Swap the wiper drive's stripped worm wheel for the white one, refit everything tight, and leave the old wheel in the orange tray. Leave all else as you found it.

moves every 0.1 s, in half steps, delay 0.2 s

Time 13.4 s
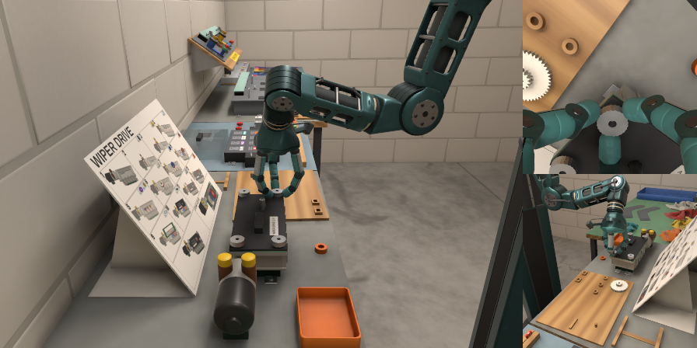C524 R507595447500600500515500401022t500483653i518511653m482510653e573551441

Rt500521488i470483481m530483480
Rt500527483i463479471m536479471
R500498500500476500500
R500498500498430501500m535480472
R502498499498398501500
R502498499501388502500i464479472m534481473
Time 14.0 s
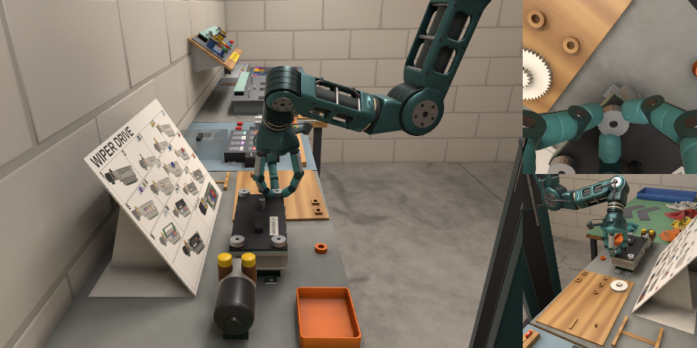C524 R506596447501600500528500404017t500485651i517510652m485509652e576551442

R502498499501388502500
R502498499498388501500
R501498502499412503500
R501498502500456504500
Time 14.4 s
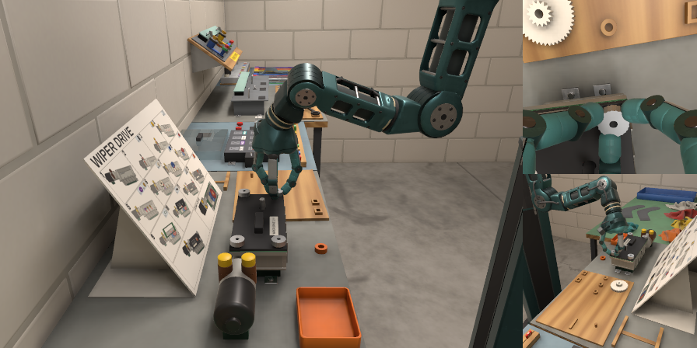C524 R506596446501600500589499455017t500485651i517510652m485509652e586553445

R501498502501488502500
Ri463479471m535481472
Ri463479471m535481472
Rt500513493i479488488m520490488
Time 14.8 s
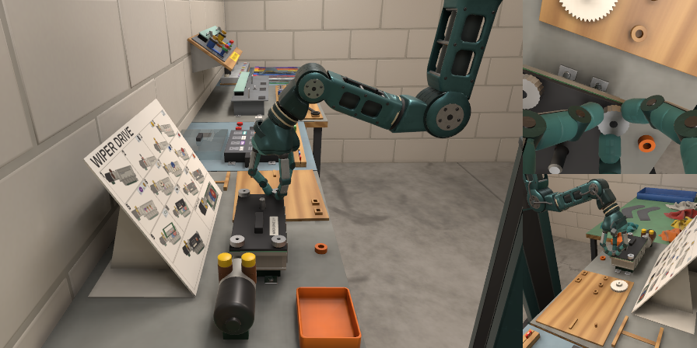C524 R506596446500600500599500483017t500485651i517510652m485509652e588553445

Rt500499500i499500500m501500500
Ri501500500m499500500
Rt500499500i501501500m499500500
Rt500499499i501501499m499500499
Rt500498499i502501499m499501499
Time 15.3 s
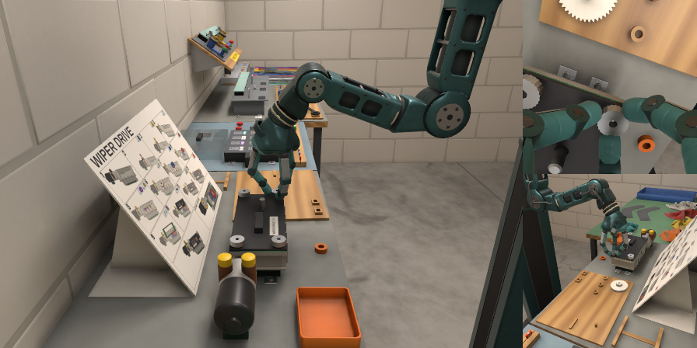C524 R506595446500600500599500483022t500483652i518511653m483510653e588553445

Rt500490500i507504499m493504499
Rt500490501i506504500m492505499
Rm494504500
Rt500497501m498501501
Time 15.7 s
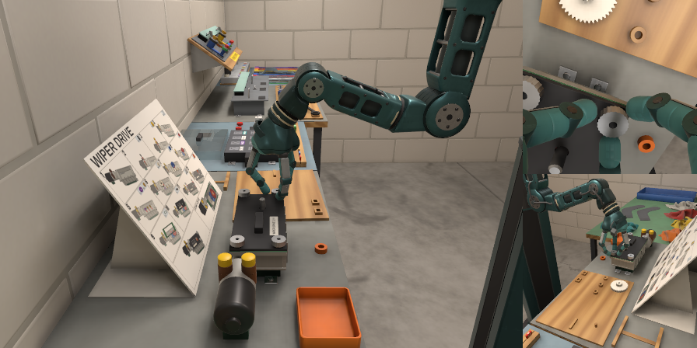C524 R506595447500600500599500483032t500477651i522513652m479512652e588553445

R500498500500522500500
R501496502499562498500
R501496502499592498500
R500496500500602500500
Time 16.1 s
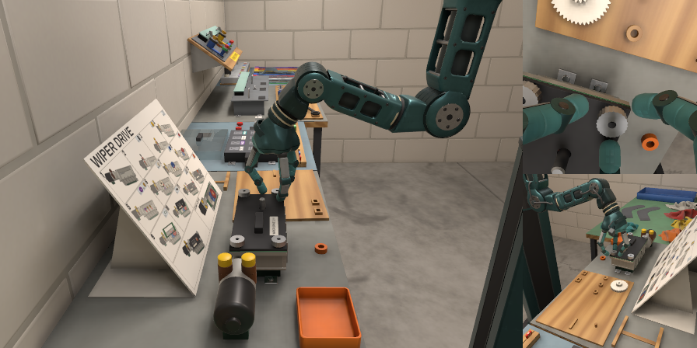C524 R506595447500600500596500471041t500472652i525515652m475515653e588553445

R496500511502602499500
R490502526502602499500
R500504530502602499500
R525502522500600500500
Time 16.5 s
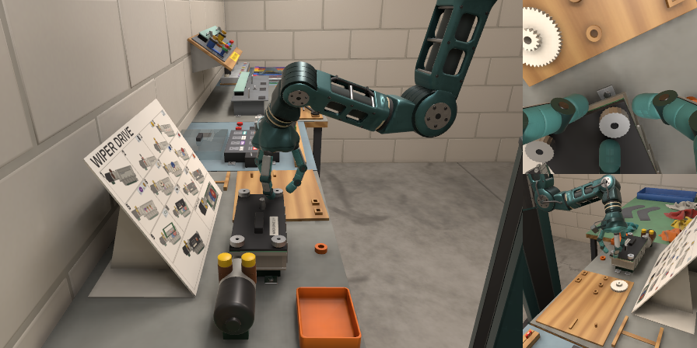C524 R506595448500600499551499414041t500472652i525515652m475514653e580552443

R529500507500554500500
R511498495500476500500
R497500488501422497500
R500502485501402497500
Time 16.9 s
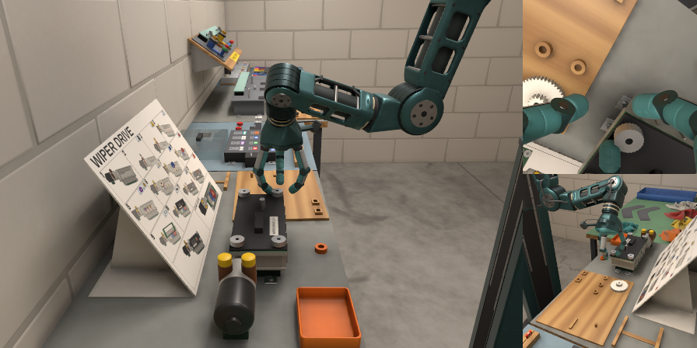C524 R509595452499600500502500400042t500472652i525515652m474515653e574551443

R507502490500400500500m504498498
R513502501500400500500m505497498
R510500513500400500500m507496497
R503500523498400501500m508495497
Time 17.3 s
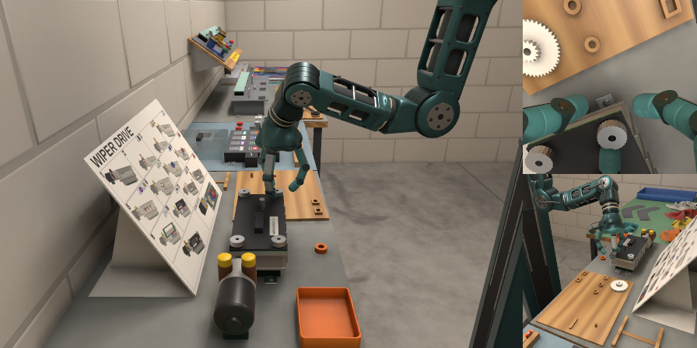C524 R508595450500600500565499424044t500472652i525515652m470517654e582553444

R505498515499444503500m509495497
R517498490502520504500
R510500467501574502500m507496498
R479500463500594500500m502499500
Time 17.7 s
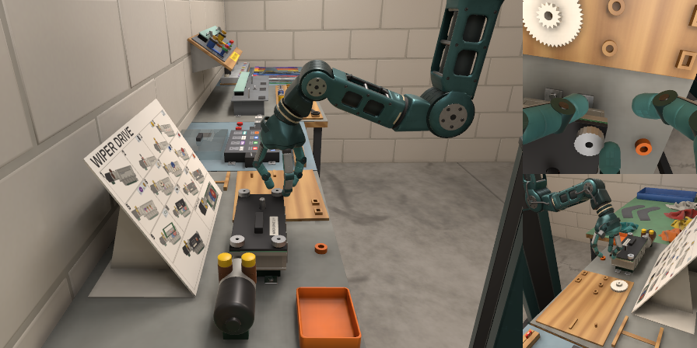C524 R512595452501600500590499457040t500472652i525515652m477513651e591553445

R459498485500598500500m498501501
R461498520500598500500m496502502
R489500535500596500500
R525500526500596500500
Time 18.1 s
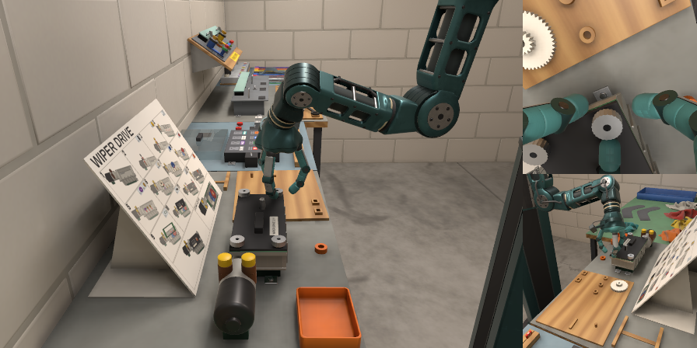C524 R507595448500600499549500413039t500472652i525515652m478513651e581552443

R532500508502552499500
R510498493502476499500
R496500486500422500500
R498502486499404498500
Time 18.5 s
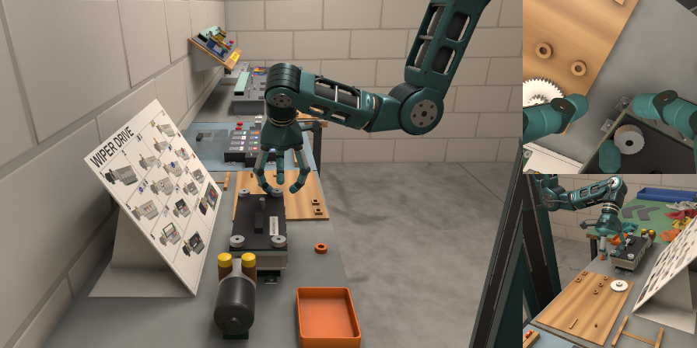C524 R509595453499600500502500400042t500472652i525515652m474515653e574551443

R507502490499400498500m504498498
R513500501500400500500m505497498
R512500512501400502500m507496498
R503500523499400503500
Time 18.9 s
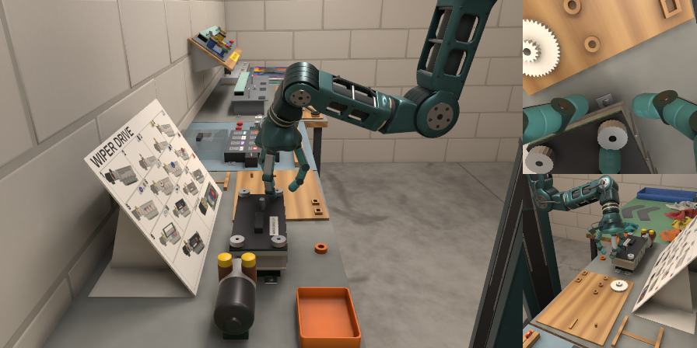C524 R508595450501600499565499424044t500472652i525515652m470517654e582553444

R504500514499444503500m509495497
R517498488501520502500m509495497
R510498467500574500500m507496498
R480500465500594500500m501500500
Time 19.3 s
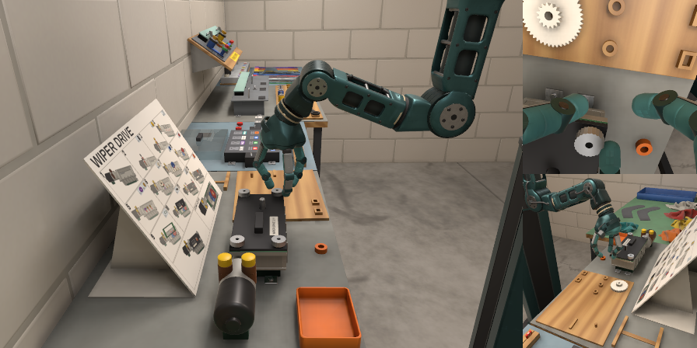C524 R511595451501600500590499457039t500472652i525515652m477513651e591553445

R465500474501576502500m497502501
R475498489503538501500m496503501
R493500499m497502501
hold
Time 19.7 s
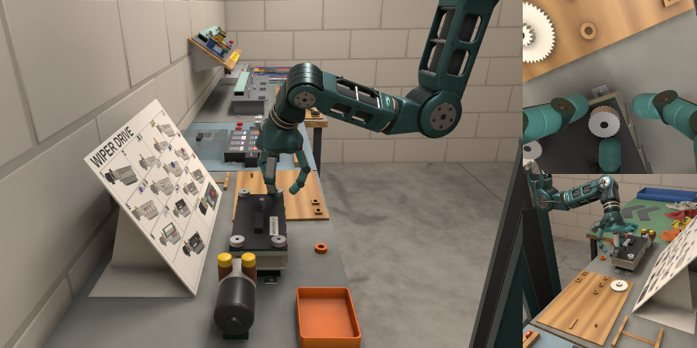C524 R507595446500600500558500419039t500472652i525515652m477513651e582553443

hold
hold
R491500519500538500500
R486502539500578500500
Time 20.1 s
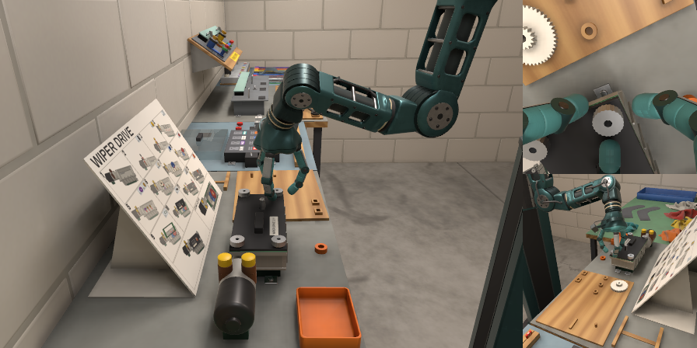C524 R507595446500600500557500418041t500472652i525515652m475514652e581552443

R506500534500596500500
R530498518500582500500
R522498499500516500500
R502500490500444500500
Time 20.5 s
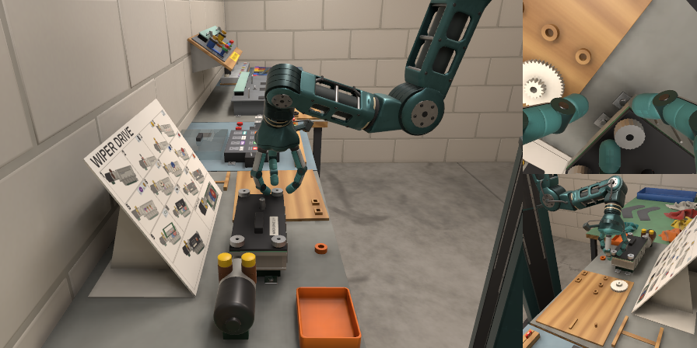C524 R508595452500600500507500400041t500472652i525515652m475514652e574551443

R496500486499410498500
R503500488499400498500m503498499
R509500496500400500500m505497499
R511500506501400502500m507496499
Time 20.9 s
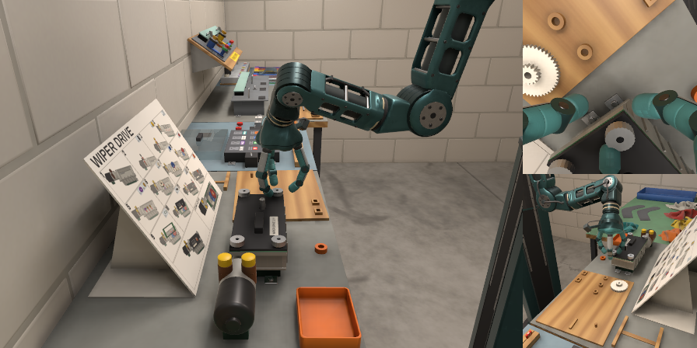C524 R508595450500600499550499414044t500472652i525515652m471517653e581552444

R508500518501400502500
R502500523501414502500m509495498
R510500502501480502500m509495497
R518500477501552502500m509495497
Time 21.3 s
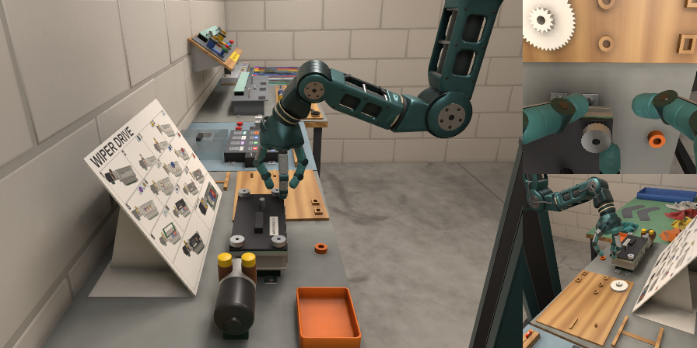C524 R510595452501600499594499465043t500472652i525515652m472516654e590553445

R495500465501588502500
R466498471500596500500m499501500
R459498501500596500500m496502501
R472500532502596499500m496503501
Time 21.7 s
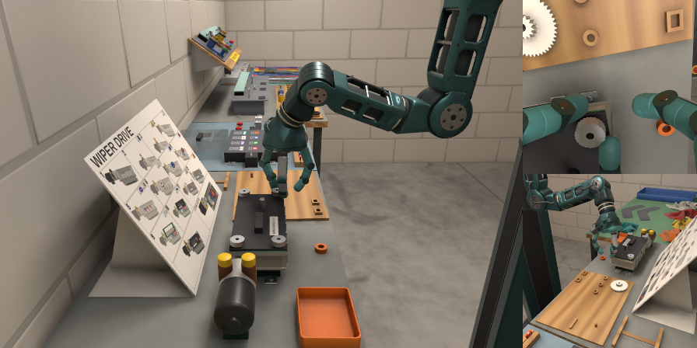C524 R510595448500600499571499429037t500472652i525515652m479512651e588553445

R506500533500596500500
R531498517500584500500
R524498500500516500500
R500498491500444500500
